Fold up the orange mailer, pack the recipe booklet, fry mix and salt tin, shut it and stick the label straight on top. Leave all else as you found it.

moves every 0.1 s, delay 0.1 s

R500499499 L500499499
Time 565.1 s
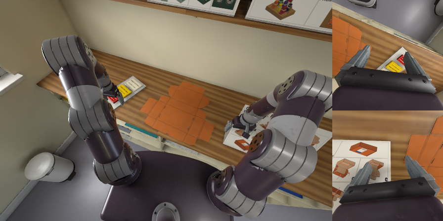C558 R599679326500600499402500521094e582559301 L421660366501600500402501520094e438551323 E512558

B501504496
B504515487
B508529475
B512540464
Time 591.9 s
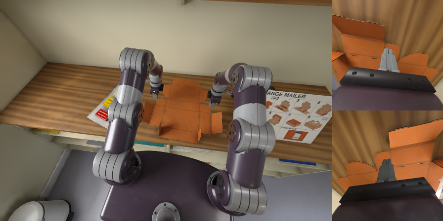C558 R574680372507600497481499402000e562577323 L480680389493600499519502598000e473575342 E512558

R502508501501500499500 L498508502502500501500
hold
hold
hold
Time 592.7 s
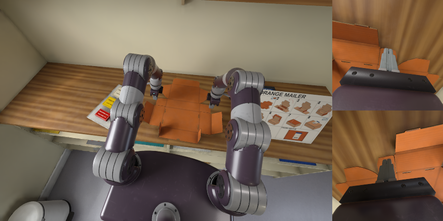C558 R575684373508600498481500402000e562578324 L479685391492600501519501598000e473576343 E512558

L500499500
L500499500
hold
R508503499 L495502499500499500500
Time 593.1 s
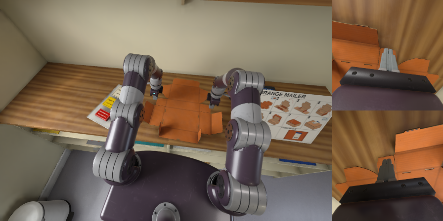C558 R575684373508600498481500402000e562578324 L479685391492600501519500598000e473577343 E512558

R522509498 L487509500
R524515497501499500500 L485515501500499499500
R515517497 L489517501
R506516498 L494516500
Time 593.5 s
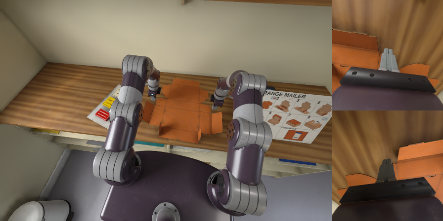C558 R583689372507600499482500402000e567584325 L474690392493600501518501598000e470581346 E512558

R502515498 L498516498
R497512499 L502511498
R492504501 L508504498
R488503501 L512501497
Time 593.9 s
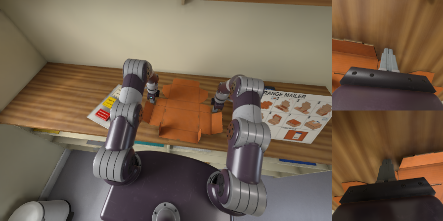C558 R583695373508600499482501402000e567587327 L474695392493600501518500598000e471585347 E512558

R488502502 L512501497
R489502501 L509501498
hold
L505501499500500499500
